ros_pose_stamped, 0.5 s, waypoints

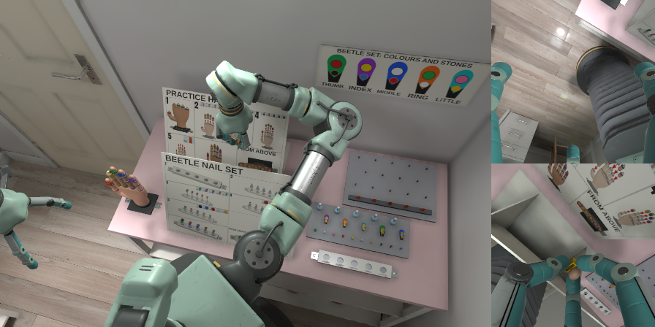R 339 -419 300, 0 0 -100, -62 -78 0, 12, tips 0 -14 147, 11 7 146, -13 8 147. L 442 99 397, 0 0 -100, 0 -100 0, 142, tips 0 82 147, 71 -41 147, -71 -41 147. Base. Camera -131 -108 1149, 41 -28 -87, -68 -73 -8
right_pose: {position: {x: 0.3386, y: -0.4192, z: 0.2996}, orientation: {x: 0.944, y: -0.330, z: 0.001, w: 0.001}}
right_gripper: {position: 0.0119}
right_thumb: {thumb_x: 0.0000, thumb_y: -0.0136, thumb_z: 0.1466}
right_index: {index_x: 0.0113, index_y: 0.0066, index_z: 0.1461}
right_middle: {middle_x: -0.0131, middle_y: 0.0077, middle_z: 0.1468}
left_pose: {position: {x: 0.4418, y: 0.0987, z: 0.3973}, orientation: {x: -1.000, y: -0.001, z: 0.001, w: 0.001}}
left_gripper: {position: 0.1421}
left_thumb: {thumb_x: 0.0000, thumb_y: 0.0820, thumb_z: 0.1466}
left_index: {index_x: 0.0711, index_y: -0.0411, index_z: 0.1465}
left_middle: {middle_x: -0.0711, middle_y: -0.0410, middle_z: 0.1465}
base: {forward: 0.0000, left: 0.0000, turn_left: 0.000}

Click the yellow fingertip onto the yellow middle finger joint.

right_pose: {position: {x: 0.4351, y: -0.2933, z: 0.3318}, orientation: {x: 1.000, y: 0.017, z: 0.000, w: -0.001}}
right_gripper: {position: 0.0001}
right_thumb: {thumb_x: 0.0000, thumb_y: -0.0054, thumb_z: 0.1427}
right_index: {index_x: 0.0012, index_y: 0.0015, index_z: 0.1408}
right_middle: {middle_x: -0.0016, middle_y: -0.0002, middle_z: 0.1403}
left_pose: {position: {x: 0.4414, y: 0.0987, z: 0.3975}, orientation: {x: -1.000, y: 0.000, z: 0.001, w: 0.001}}
base: {forward: -0.0001, left: 0.0000, turn_left: 0.000}
